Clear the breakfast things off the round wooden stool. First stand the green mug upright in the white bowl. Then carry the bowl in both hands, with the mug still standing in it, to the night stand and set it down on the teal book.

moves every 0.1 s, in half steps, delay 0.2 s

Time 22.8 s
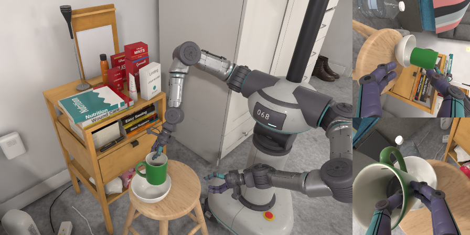C535 R481663419456580459472531591000t500496595i508503595m492506597e510584470 L531664391408537513463407505040t500526596i508475597m492475597e605617356

R494504498
hold
hold
R502498500
R502500500
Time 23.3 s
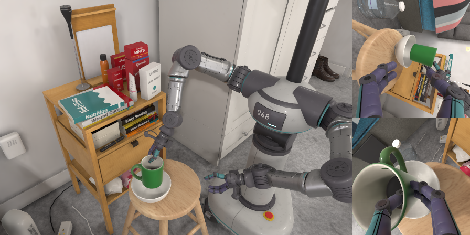C535 R479665417454580462477530592000t500496595i508503595m492506597e510586466 L531664391408537513463407505040t500526596i508475597m492475597e605617356

R500512500498502502500
R500528500500502504500i500476482m500469475
R500540502502500506500
R502542502
R500540502500500504500
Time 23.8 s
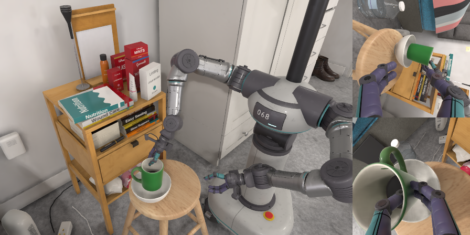C535 R479669417452579463477530593000t500496595i508503595m492506597e509589465 L531664391408537513463407505040t500526596i508475597m492475597e605617356

R500534500
R502528500
R502522500
R500516502
R502510500
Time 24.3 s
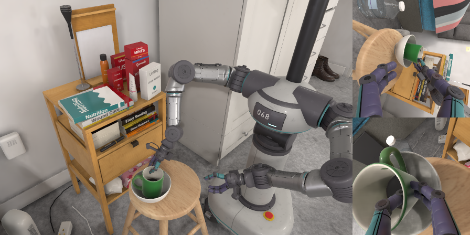C535 R479680417450578463476528593000t500496595i508503595m492506597e506599464 L531664391408537513463407505040t500526596i508475597m492475597e605617356

hold
R500498500
hold
hold
R500500500500500500500t500525478i500481488m500475483 L498500502
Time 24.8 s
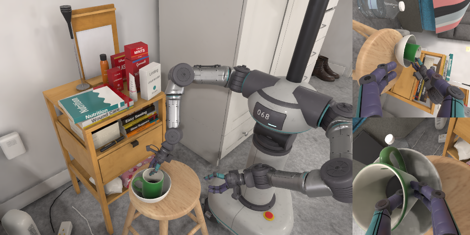C535 R479682417450578463476528593000t500496595i508503595m492506597e506602464 L531664391408537513463407505040t500526596i508475597m492475597e605617356

Rt500510494i500493497m500490496 L494502502
Rt500499500i500500501m500500501 L492504504
Ri500501500m500501500 L492506508
L488508507
R502498500t500500499i500501499m500501499 L486510507
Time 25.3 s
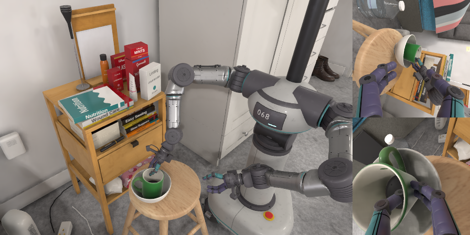C535 R479682418450578463476528593000t500494596i508504596m492507598e506602464 L529665392408537513463407505040t500526596i508475597m492475597e604617357

R502486502t500498499i500502499m500502499 L483510509
R504470506t500493500i500508500m500507499 L483510509
R512458509496506500500t500488500i500511500m500509499 L481512511
R515454511492512500500t500487501i500513501m500511500 L479514511
R520470509488518497500t500487501i500513501m500511500 L479514511
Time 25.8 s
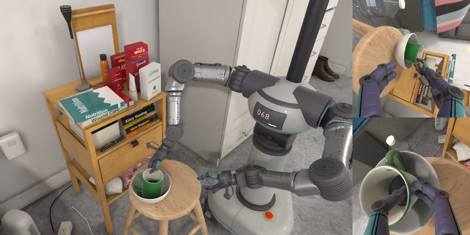C535 R480677418450578463477529593009t500490595i508508596m492511597e506599465 L525668394408537513463407505040t500526596i508475597m492475597e600620359

R524490507482524497500i500510500m500509500 L479514513
R524502507480528497500t500495500i500507500 L477514513
R524506507478528497500m500503500 L477516513
R524506505478528497500 L477516513
R524504505478530497500 L477514513
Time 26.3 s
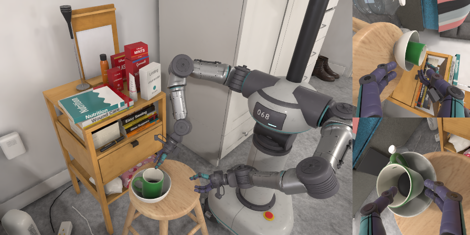C535 R486673420444574463497543590037t500476596i508523596m492524597e506598472 L519672398408537513463407505040t500526596i508475597m492475597e594623364

R526504505478530497500 L477514511
R526506505478528497500 L477514511
R524506505480528497500 L479514511
R524506505480530497500 L479514511
R524506505478528497500 L479514511
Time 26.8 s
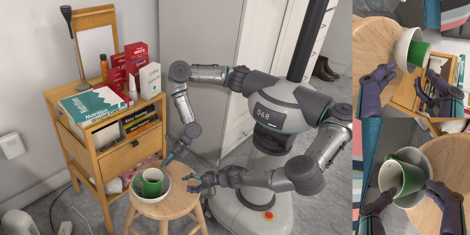C535 R492674422436568465521560577038t500475596i508524596m492524597e504605473 L513677401408537513463407505040t500526596i508475597m492475597e589628369

R524504505480526497500 L481512511
R520504505482524497500 L483510509e495516516
R516508503484522497500 L486510507
R506520498488518497500 L488508505
R496530496492512498500 L490506505
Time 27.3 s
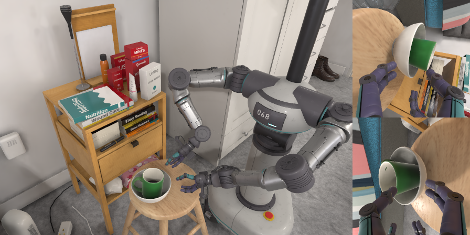C535 R498676423429564470540572557038t500475596i508524596m492524597e504611471 L507680403408537513463407505040t500526596i508475597m492475597e586632375

R490530495496506500500 L492506504
R490522495 L494504504
R494512498
hold
hold
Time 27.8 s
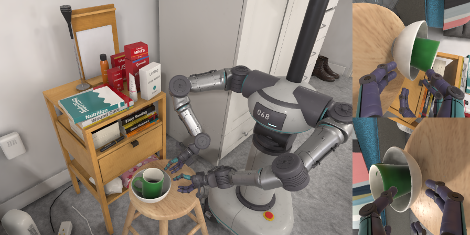C535 R497682422427563472545574549038t500475596i508524596m492524597e505617468 L505682405408537513463407505040t500526596i508475597m492475597e585634378

hold
R496508498t500503500i500497500m500497500 L492506502t500496500i500504500m500504500
R490518495t500505500i500495500m500495500 L484514501t500495500i500505500m500505500
R486524495 L482520503t500495500i500505500m500505500
R486526495t500505500i500495500m500495500 L480520505t500495500i500505500m500505500
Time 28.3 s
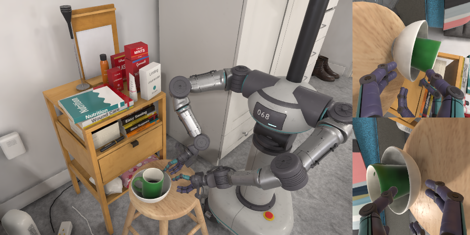C535 R496684422427563472545574550036t500476596i508523596m492523597e505618468 L504683405408537513463407505037t500525596i508476597m492476597e585635379

R488524495t500505500i500495500m500495500 L480518503t500495500i500505500m500505500
R490520495t500505500m500495500 L484516501t500495500i500505500m500505500
R492514496t500505500i500496500m500495500 L490514501t500495500i500505500m500505500
R494510498t500505500i500496500m500495500 L492510502t500495500i500505500m500503500
R498506500498500500500t500505500i500496500m500495500 Lt500495500i500505500m500499500
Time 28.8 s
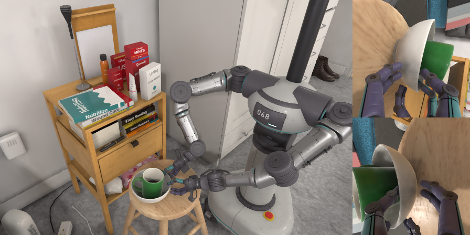C535 R492690421427563472545574550022t500484596i508517596m492516597e506621466 L499688406408537513463407505023t500517596i508483597m492483597e583641387

Rt500505500i500496500m500495500 Lt500501500i500506500m500499500
R500498500t500505500i500496500m500495500 L500500500t500498499i500502499m500502499
Rt500505500i500496500m500495500 Lt500492497i500506497m500508498
Rt500499500i500496500m500495500 Lt500485494i500510496m500512496
Rt500499500i500496500m500495500 Lt500483493i500513495m500513496
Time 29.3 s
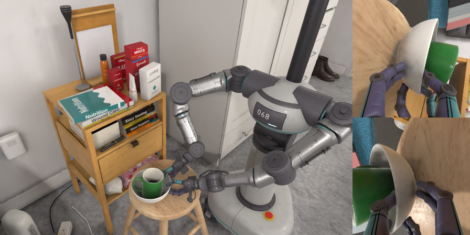C535 R492691421427563472545575549009t500490596i508511596m492510597e506622465 L498689406408537513463407505018t500515596i508487597m492485597e583643390

Ri500496501m500499500 Li500513495
Ri500496500 Li500514495
Ri500495500
Rt500502499i500498499m500497499 Lm500512495
Rt500517491i500488493m500486493
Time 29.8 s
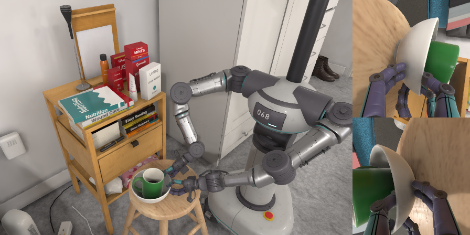C535 R492691421428563472545574549007t500489596i508506597m492508597e506622465 L498689406408538513463407505013t500512595i508488597m492487596e583643390

Rt500528479i500478485m500476485
Rt500532469i500472477m500470477 L502498500
R500490500t500530471e500490498 L502490500e502494498
R500476500e500478498 L500476500e502480498
R500462500e500466500 L502462500t500488495i500514494m500514495e500466496
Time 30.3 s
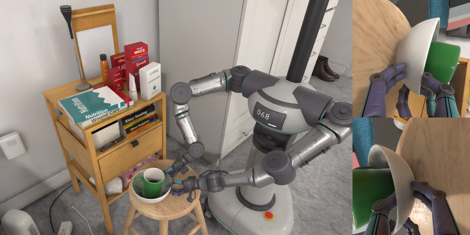C535 R492691421428563472546574549000t500493595i508504596m492506596e506622465 L498689406408538513463407505012t500511595i508488597m492487596e583643390

R502448500t500529472e498456504 L502452500e498454492
R502444500e498452504 L502446500e499448490
R502450502e500454502 L502450500e500452494
R500452502e500456502 L500452500e500456498
R500456500e500460502 L500456500e500458500
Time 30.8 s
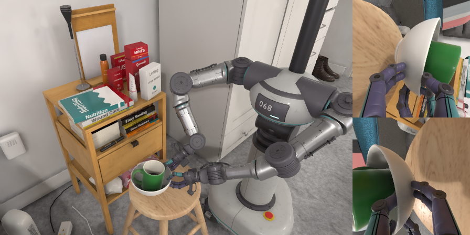C535 R492680420428564472546574550000t500493594i508504596m492506596e506612465 L498677406408538513463407505012t500510595i508488597m492487596e583632388

R500456500e500460502 L502456500e500458498
R502456500e500458500 L502456500e502460498
R502454502e500458500 L502456500e502460500
R502456502e500458502 L502456500e502460500
R500462500e502464500 L500462500e502464506
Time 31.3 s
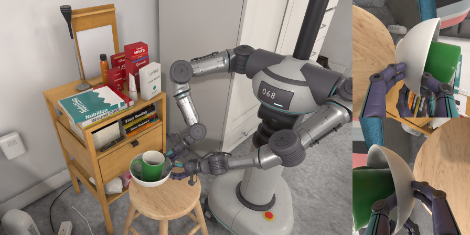C535 R492668420428564472546574550000t500493594i508504596m492505596e506600465 L498666406408538513463407505012t500511595i508488597m492487596e583621388

R500474500e502474498 L500474500e503476510
hold
hold
R502496500
hold
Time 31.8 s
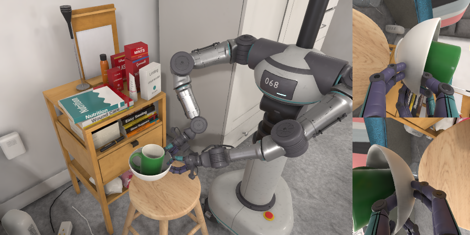C535 R492662421428564472546574550000t500493594i508504596m492505596e506592465 L498659406408538513463407505012t500511595i508488597m492487596e583613390

hold
R500486504498502504500 L500488504500502502500
R502474508498504504500 L498476508500504502500t500489496m500514494
R501464512498506502500 L497466510500506500500
R499458516498508502500 L495458514500508500500
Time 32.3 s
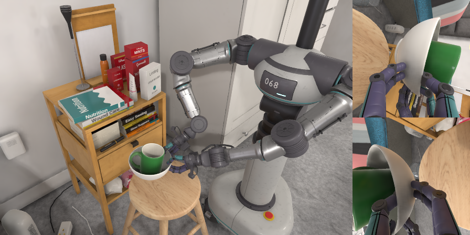C535 R492660421427563473546574549000t500493594i508504596m492505596e506592465 L498658406408537514463407505012t500510595i508488597m492487596e583612389

R499450518498510502500 L493450516500512502500
R499440522498514502500 L493440520500514502500
R499430526498516502500 L491430524500514500500
R497422528498516502500 L489424525500516500500
R496418530498516502500 L487418527502518502500
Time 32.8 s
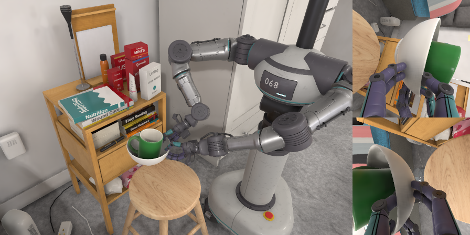C535 R491647426425563480551574544000t500493594i508504596m492505596e504585471 L496645411410537522464407509012t500511595i508488597m492488596e580602384

R496418530498518504500 L487416527502518502500e486434503
R497418528498518504500 L487418527500518500500
R496424530498516502500 L487424527500516500500
R494432532498516502500 L486434529500516500500
R494442534500516502500 L486444533500516502500
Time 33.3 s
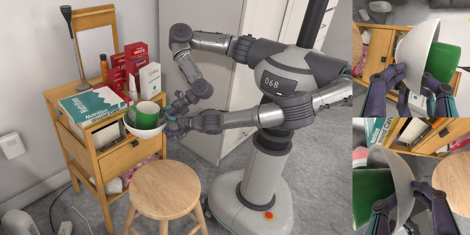C535 R490626434423563492557574535000t500493594i508504596m492505596e505574482 L492623418415538537465407515012t500511595i508488596m492488596e575584384

R492456536500514502500 L484456535502514502500
R492468538498512504500 L484468535502512500500
R492478536498510504500 L488478535500510500500
R494486532500508502500 L490486530500508502500
R497490526500506502500 L491492524500506502500
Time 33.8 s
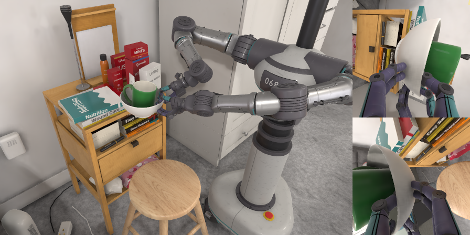C535 R488614444423563503561574527000t500493594i508504596m492505596e508570493 L488612428421538548467407519012t500511595i508488596m492488596e573581389

R497492518 L493494518502504500500
R497494510498502504500
hold
hold
R498498504t500529473 L502490498t500492497i500511496m500510496
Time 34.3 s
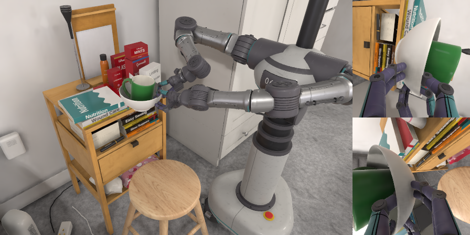C535 R487612449423563506563574524000t500493594i508504596m492505596e510572500 L486610433423538551468407520012t500511595i508488596m492488596e571584395

R494498508 L502482498t500497499i500504499m500504499
R485498513 L504476494t500500499i500499500m500501500
R475500521 L509472490500500502500t500500499m500501500
R464500530 L515472485t500499499i500501499m500502499
R458498532500502502500 L523478485t500501500i500500499m500500499
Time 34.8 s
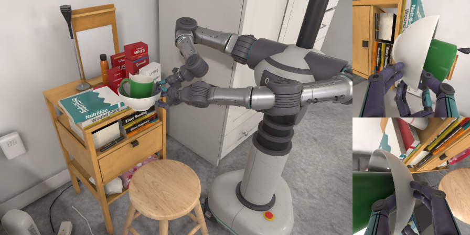C535 R484612451423563505562574524000t500493595i508503596m492506596e510573502 L486607433423537551469407520020t500514596i508484598m492483597e571581395

R458496528500510504500m500470476 L527484485t500507501i500495500m500494500
R459498520500518504500 L531490482t500510501i500492500m500490500
R466510508498524504500 L539492478t500512500i500489500m500488500
R472522499498526504500 L545490476500498500500t500510500i500490500m500490500
R474516495498522502500 L554490473500496500500t500507500m500494500
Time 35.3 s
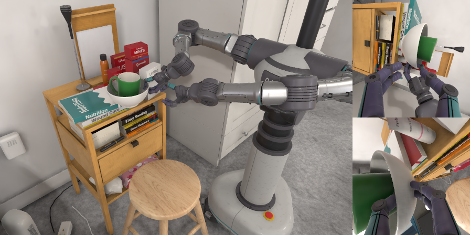C535 R473614458424563514565574519000t500493595i508504596m492506596e513576507 L493602429423537551469407520027t500519596i508481597m492480597e575573386

R470502494498516502500 L560492471500492500500
R464496496500514502500 L561494475500488500500e534424498
R460496496500514504500 L559496477500486498500
R460498498498512504500 L553498479500486498500
R460498496498512502500 L545500482500488500500
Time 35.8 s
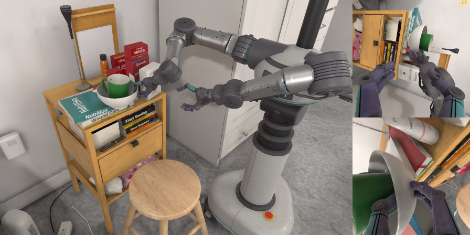C535 R464617458427563527567574507000t500493595i508503596m492506596e509573498 L508600421419537545468407518043t500528596i508473597m492473597e584557379

R460498496500514502500 L535498488500490500500e515464519
R460498496500514502500 L525498491500492500500
R462498498500512502500
R462498496500512504500 L504500500
R464498496500512504500
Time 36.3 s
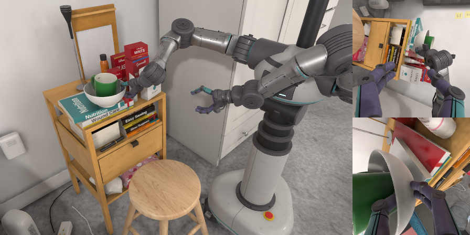C535 R453617457431564536567574498000t500493595i508503596m492506596e506571489 L518600417415537537466407514043t500528596i508473597m492473597e589545383

R468496498500510502500
R470496498500508502500
R472498497500508502500
R478498497500508502500
R484496499500506504500
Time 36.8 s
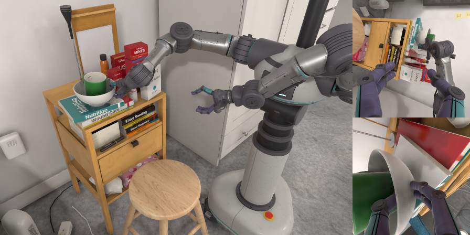C535 R443617456435563542567574491000t500493595i508503596m492506596e505572480 L518600417415537537466407514043t500528596i508473597m492473597e590545383

R490498499
hold
hold
R500500500502500500500t500524482i500478485m500476485
Rt500509495i500492496m500491496
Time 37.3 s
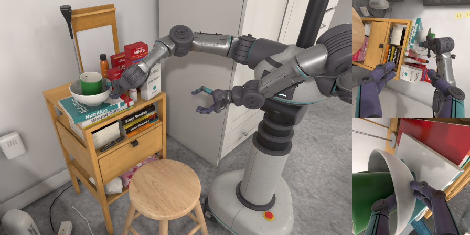C535 R440617456436563544566574489000t500493595i508503596m492506596e504574475 L518600417415537537466407515043t500528596i508473597m492473597e590545383

R500498500500500502500t500499500i500501500m500501500
hold
Rm500501500
Rt500500499i500501500m500501500
Rt500498500i500503500m500503500
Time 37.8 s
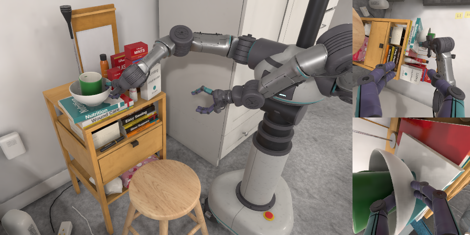C535 R440617456437563545566574489004t500491595i508505596m492507596e504574475 L518600417415537537466407515043t500528596i508473597m492473597e590545383

Rt500493500i500510500m500508500
Rt500491501
Rt500493501i500508501m500506501
Rt500497501i500505501
hold
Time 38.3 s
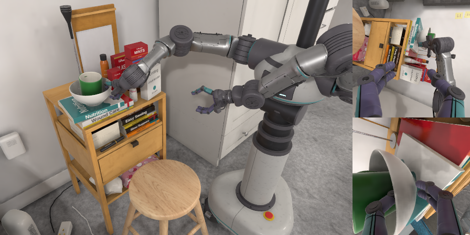C535 R440617456436563545566574489018t500484595i508513596m492514596e504574475 L518600417415537537466407515043t500528596i508473597m492473597e590545383

R502498498t500501500
R504488496
R510474493
R519460489
R529452486500496500500
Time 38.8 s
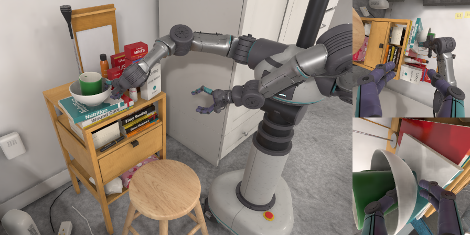C535 R441615455436563545566574489022t500483596i508516597m492516597e505573475 L518600417415537537466407515043t500528596i508473597m492473597e590545383

R547450482500490500500
R561452481500486500500
R563458483500484500500
R559466485500482500500
R551472487500486500500
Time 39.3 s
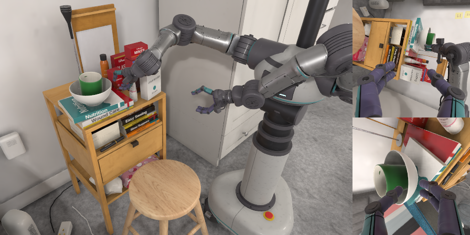C535 R453603451433563539567574495022t500483596i508516597m492516597e506566481 L518600417415537537466407515043t500528596i508473597m492473597e590545383

R541476488500488500500
R530482492500492500500
R522488495500494500500
R512492497
hold
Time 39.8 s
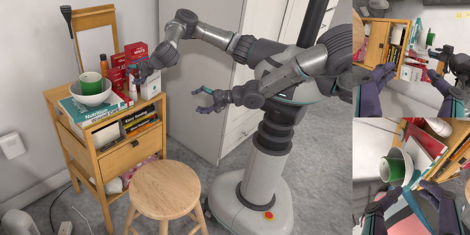C535 R464596448429563531567574502022t500483596i508516597m492516597e508562488 L518600417415537537466407515043t500528596i508473597m492473597e590545383

hold
hold
hold
hold
hold
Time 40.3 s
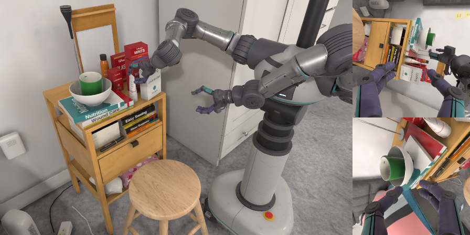C535 R465596447428563530567574503022t500483596i508516597m492516597e508562488 L518600417415537537466407515043t500528596i508473597m492473597e590545383

hold
hold
hold
hold
hold
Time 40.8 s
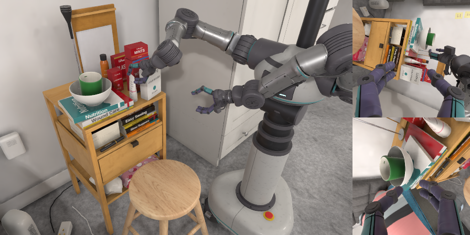C535 R465596447428563530567574503022t500483596i508516597m492516597e508562488 L518600417415537537466407515043t500528596i508473597m492473597e590545383

hold
hold
hold
hold
hold
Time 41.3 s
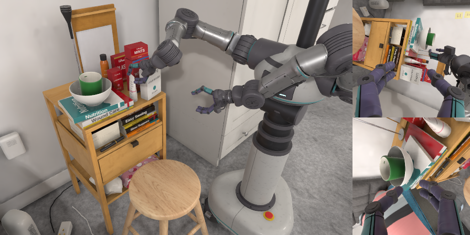C535 R465596447428563530567574503022t500483596i508516597m492516597e508562488 L518600417415537537466407515043t500528596i508473597m492473597e590545383

hold
hold
hold
hold
hold
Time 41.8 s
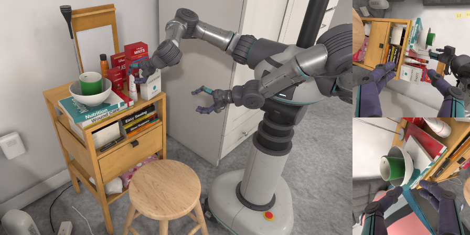C535 R465596447428563530567574503022t500483596i508516597m492516597e508562488 L518600417415537537466407515043t500528596i508473597m492473597e590545383

done
